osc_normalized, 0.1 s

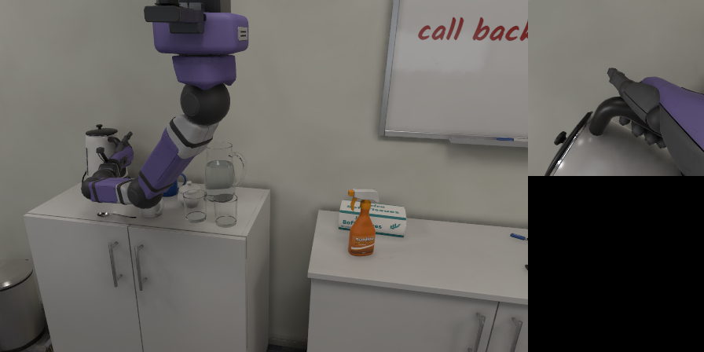R -495 -512 190, -69 -69 22, -69 72 7, 0, tips 65 96 79, 21 39 79, 5 32 71, -11 30 65, -27 33 62. Base. Camera 895 263 607, -93 -13 -35, -14 99 1

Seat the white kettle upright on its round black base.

[0.001, -0.004, -0.018, 0.000, 0.000, 0.000, 1.00, 0.000, 0.000, 0.000, 0.000, 0.000, 0.000, 0.000, 0.000, 0.000, 0.000, 0.000, 0.000, 0.000, 0.000, 0.000, 0.000, 0.000, 0.000]
